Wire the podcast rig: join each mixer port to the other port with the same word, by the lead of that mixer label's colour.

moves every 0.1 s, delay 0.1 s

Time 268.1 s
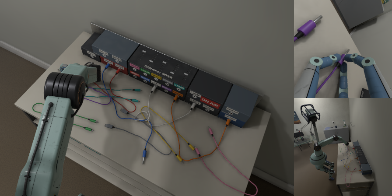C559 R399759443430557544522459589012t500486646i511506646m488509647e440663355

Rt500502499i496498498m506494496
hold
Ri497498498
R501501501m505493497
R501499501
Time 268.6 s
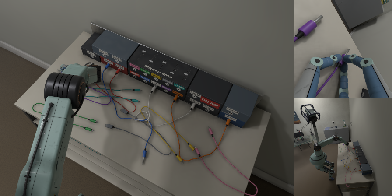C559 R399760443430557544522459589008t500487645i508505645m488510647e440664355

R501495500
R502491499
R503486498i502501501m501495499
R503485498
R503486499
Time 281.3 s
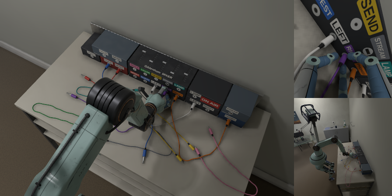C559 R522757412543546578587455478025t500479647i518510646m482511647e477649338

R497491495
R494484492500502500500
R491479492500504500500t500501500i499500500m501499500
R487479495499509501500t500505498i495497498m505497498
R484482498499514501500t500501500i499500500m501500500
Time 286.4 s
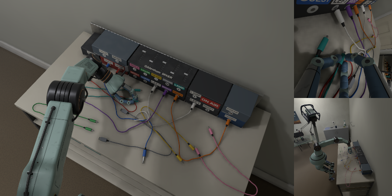C559 R486760407574557466489459409010t500488646i512507647m490510647e437676357

R500501499i494497497m505493497
R500499499
R499494500t500504499
R498490500t500503499i501500501m502495498
R496486501t500504499
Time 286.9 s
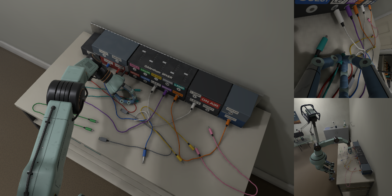C559 R486759407574557465490459409004t500488646i505503644m491509646e437675357

R494484502
R494486502
R495490501
R497495500
hold
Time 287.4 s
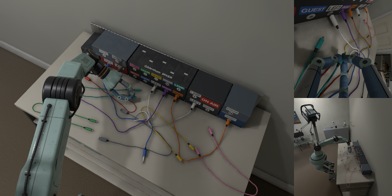C559 R484752407574558466490459409005t500488647i507503645m490509646e436670356

hold
hold
R503502508500496500500
R506503517500491500500
R508505523500487501500
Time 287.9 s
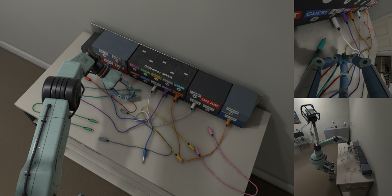C559 R484752410576558469493459409005t500488647i507503645m490509646e435670356

R509506526500485501500
R509506523501487500500
R507507515501491500500
R504507507
R503507502t500503499m503497499
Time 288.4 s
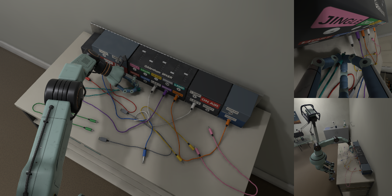C559 R489755421580558485513459410005t500488647i507503645m490509646e436674357

R502506500500498499500t500501500m501499500
R501506499499497497500t500499500i501501500m499500500
R500507499499497495500t500496500i503502500m496501500
R501507499499498495500m496500500
R501505499
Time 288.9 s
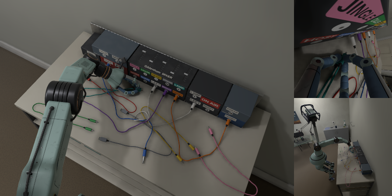C559 R489758421583554488514458410011t500486647i509505645m489511647e435677357

Rt500504500i503502502m503494500
Rt500505498i498499499m503495498
R501502500499500500500t500506497i494497497m506494496
hold
hold
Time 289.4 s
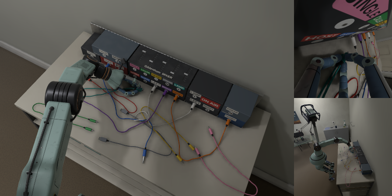C559 R489759421584553489515458410010t500488646i512506646m489508646e435677357

hold
R500501499m504496498
R498496499
R497492500
R496489500t500503499i496498499m504497498
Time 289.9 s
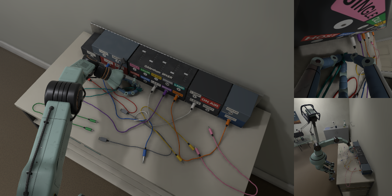C559 R489757421584553489514457411009t500488646i511506645m489507646e435677357

R496489500t500502499i497499499m503498498
R498493500
Rm503499498
R500500500
hold
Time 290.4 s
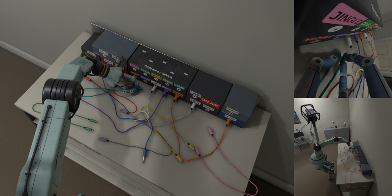C559 R488754421584553488514457411010t500488646i511506646m489507646e434673357

R500499499t500504498i495496497m506497497
R503497497500499499500t500510495i487492492m513493493
R508494492500498498500t500516491i480488486m520488487
R516492483500495497500t500516491i479489485m520488486
R524492474500493496500t500516491i479489485m520487486
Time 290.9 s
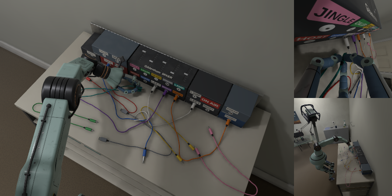C559 R490752419586551490515457411006t500489645i510504645m490507645e435670356

R530494467500492495500t500516491i479489485m521487486
R534496462499491494500m520487486
R535497461499490493500
R535497461500490493500
R535497460500491494500
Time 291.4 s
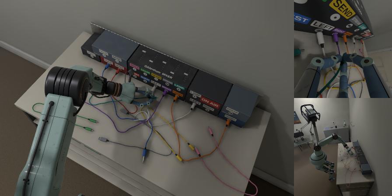C559 R508749401591541506526454415006t500489645i510504645m491507645e445652351

R535497460500491494500
R536497461501490493500i480490486m519487487
R535497463501490493500
R533496467501490494500
R530496474501488495500
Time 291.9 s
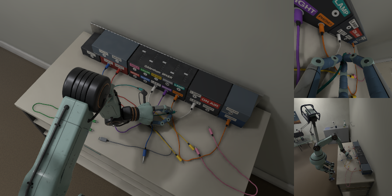C559 R528747380593530523535452420006t500489645i510504645m491507645e461646345

R524496485501486497500
R519496496501484499500
R516495503500483499500
R516494506500482499500i478490485m520486486
R515494507500481500500t500519489i475488482m523484483
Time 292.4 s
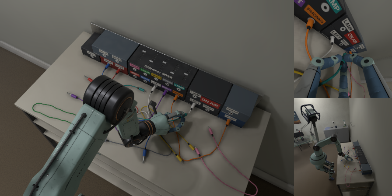C559 R539745377584526549555451432006t500489645i510504645m490507645e476644336

R514495507500481500500t500521487i473487479m525483480
R514496509500481500500t500522486i472486477m526483478
R514497511500481500500
R513498514500481500500i473486478m526483479
R510500516500482501500
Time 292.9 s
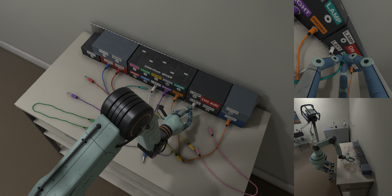C559 R546742382562526574574451454005t500490645i509504644m491507645e488643326

R508502517500485500500
R507502516500489500500
R506502513500493500500t499519488i475488481m523484482
R504501508t499514492i481491487m517487488
R502500503500499500500t499514492
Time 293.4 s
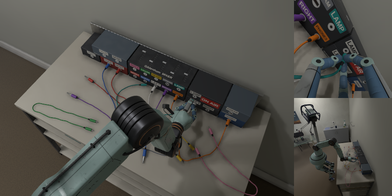C559 R550743391546526585582451471006t500490645i509504644m490507645e494646322

R500500501
Rt499515492
hold
hold
R501500501498500501500
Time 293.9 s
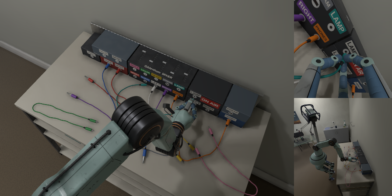C559 R550743391545526585583452471006t500489645i509504645m490507645e495647322

R502499503497500502500
R502499505496500502500
R502499505496501502500
R503500505
R503500504
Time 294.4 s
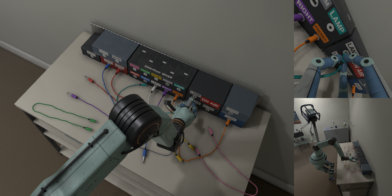C559 R551743393545532583584452473006t500489645i509504645m490507645e493644322

R502500504
R502500504t499517490i479490485m520486486
Rt499519488i476489482m522485483
Rt499522486i474487479m525483480
Rt499522486
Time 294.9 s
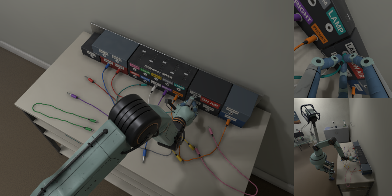C559 R551743394545532583584452473006t500489645i509504644m490507645e493645322

Rt499522486i473487478m526483479
Rt499522486
Rt499522486
R502500503t499522486
R503500505t499522486
R505500508t499522486
R506500509t499522486m526482479
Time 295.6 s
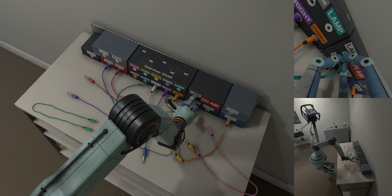C559 R551743394545532583584452473005t500489645i509504644m490507645e493645322

R505501510t499522486m526482478
R504500508t500523485i473485478m528483477
hold
Rt500524484i473485477m529483475
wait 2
R502500504i472485477m530483475
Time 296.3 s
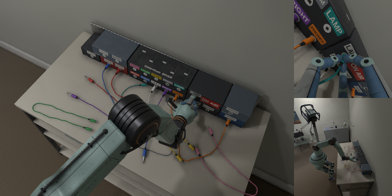C559 R552743396545533583584453473005t500489645i508504643m490506645e493645323

R500500500t500525483i472485476m530482474
R500500499
R500500499t500519488i477487482m523485482
Rt500507497i491495495m509494495
Rt500499500i501501500m499500500
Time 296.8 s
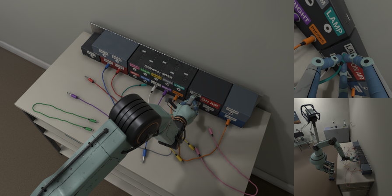C559 R552743395545532583584452473005t500489645i509504644m490507645e493645323

Rt500497500i502502500m497501500
Rt500495500i504503500m496502500
hold
hold
Rt500497500i503502501m498501501
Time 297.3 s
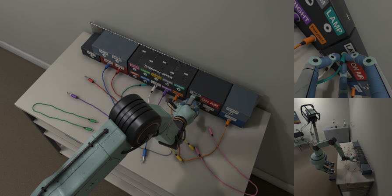C559 R552743395545532583584452473016t500483646i513507645m486509645e493645322

Rt500497501i503502502m498501501
Ri503503502m497501501
Rt500498501
Ri502501500
hold
R499499499
R498495496
R496490494
R490485494499501501500
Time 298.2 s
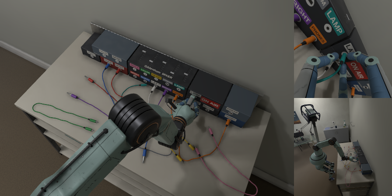C559 R551742394545532583584452473024t500480647i518510646m483510646e493644322

R483484496498504502500t500505500i496498500m504498500
R471491507496509503500
R461501518493513505500t500505500m504498500
R455507524492515506500t500505500i496498500m504497500
R454508525492516506500t500505500i496498500m504497500
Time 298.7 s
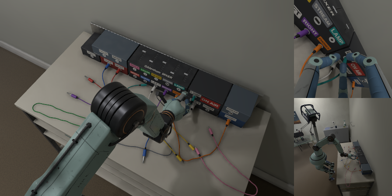C559 R539738396553540575582455466016t500485647i514508646m486509646e482633326

R453509524492516507500t500505500i496498500m504497500
R453508524493516508500i496498500m504498500
R454508524493517508500t500503498i496498498m504498498
R453509524493517509500t500508496i491495495m510495495
R454509523494517509500t500499500i499499500m500500501
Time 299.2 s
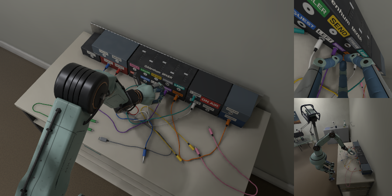C559 R514743408565556551575459449003t500491646i509505646m492505646e459632337

R454509523495517509500i501500502
R455510523496517510500t500498501m499500501
R458511522496516510500
R471517516497511507500
R486523510498507505500
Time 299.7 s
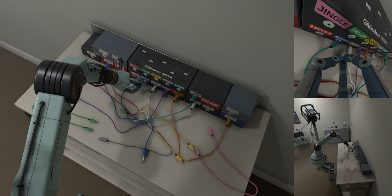C559 R489748420566571525563465431003t500490646i508505647m492505647e443639346

R498525505
R502523502
R500516500
R495508500
R487503500
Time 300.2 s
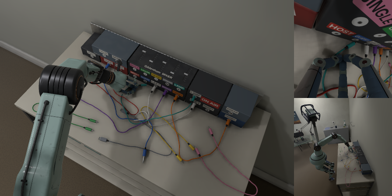C559 R486759423564574519560467428003t500490646i508505647m492505647e442650351

R481502500
R478502501t500498501m499500500
R477502501t500497502
R477502501
R476501500
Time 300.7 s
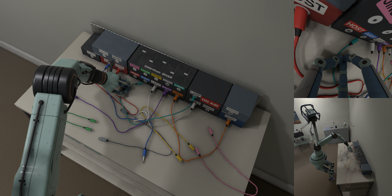C559 R476760423564574520561467428001t500493645i508505647m493505646e436650352

R477501500t500496502m499499500
R480499501t500495502
R488491501
R496481500
R501475499t500501500
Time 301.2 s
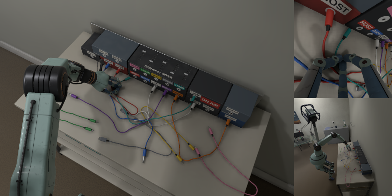C559 R466758423564574520561467428004t500489647i508505647m492505646e431649352

R502475500t500502499
R501485500
R500495500
hold
hold
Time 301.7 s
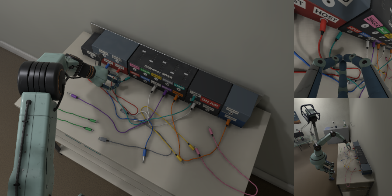C559 R466749423564574520561467428003t500490647i508505647m492505646e431642349

R498497499500498499500t500494500i505503500m495503500
R496493499501495498500t500490500i509505500m491505500
R496491500502490496500
R498492502502486494500
R500496504503483493500
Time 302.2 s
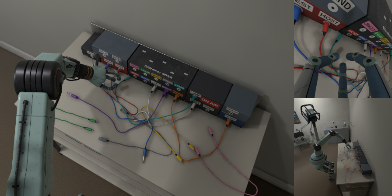C559 R465746423565571528567465434021t500481647i516509647m484509646e431639347

R501501505504482493500
R501504505504483493500
R500506505504483494500
R502509507504485495500
R505511508503489496500
